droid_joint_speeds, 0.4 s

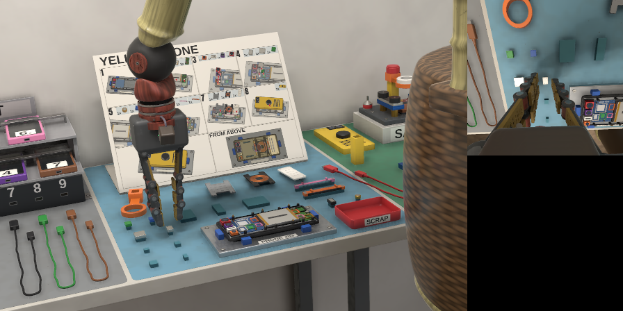R joints -32 48 34 72 0 25 44, 556 329 847, 0 0 -100, -21 -98 0, 24. Torso joints 412. Base. Camera -623 825 1386, 83 -45 -33, -50 -87 -7

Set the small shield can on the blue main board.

[0.00, 0.02, 0.00, -0.01, 0.00, -0.01, 0.00, 0.82, 0.000, 0.000, 0.000, 0.000]
